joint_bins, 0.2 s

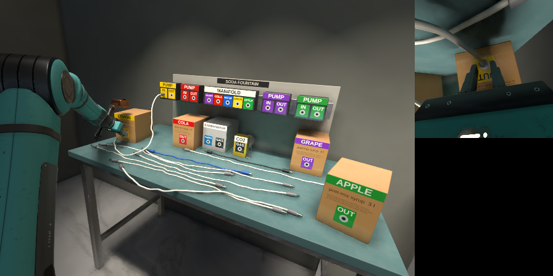R joints -34 27 86 -55 34 74, 927 466 835, 78 -2 -62, 2 100 0, 26. Base. Camera 8 -289 1198, 91 27 -31, 30 -95 6

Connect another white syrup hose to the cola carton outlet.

124 123 130 132 135 127 61 128 128 128
